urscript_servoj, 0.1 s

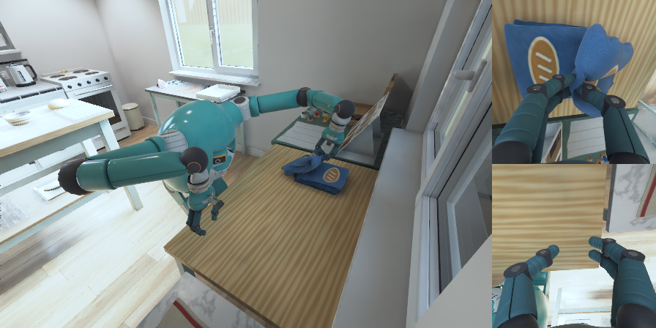R joints 138 115 -94 130 -72 93 -46, 366 -365 138, 1 0 -100, -2 -100 0, 45, tips 0 -32 146, 12 30 146, -12 30 147. L joints 118 63 -72 80 -74 105 -132, 551 212 127, -21 0 -98, -98 -2 21, 0, tips 0 9 146, 12 -4 146, -12 -7 147. Torso joints 346. Base. Camera 760 -693 687, -48 68 -56, 83 55 -5
servoj([2.4046, 2.0113, -1.6489, 2.2687, -1.2535, 1.6148, -0.8039]) # right
rq_move(164) # right
set_thumb([0.000, -0.032, 0.146]) # right
set_index([0.012, 0.030, 0.146]) # right
set_middle([-0.012, 0.030, 0.147]) # right
servoj([2.0605, 1.0981, -1.2598, 1.3996, -1.2829, 1.8332, -2.3122]) # left
rq_move(255) # left
set_thumb([0.000, 0.009, 0.146]) # left
set_index([0.012, -0.004, 0.146]) # left
set_middle([-0.012, -0.007, 0.147]) # left
set_torso([0.346])
set_base([0.000, 0.000, 0.0000])

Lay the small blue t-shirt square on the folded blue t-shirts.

rq_move(163) # right
set_index([0.012, 0.031, 0.147]) # right
servoj([2.0530, 1.0692, -1.2672, 1.3408, -1.3033, 1.8273, -2.3505]) # left
set_thumb([0.000, -0.024, 0.124]) # left
set_index([0.012, 0.021, 0.131]) # left
set_middle([-0.012, 0.020, 0.131]) # left
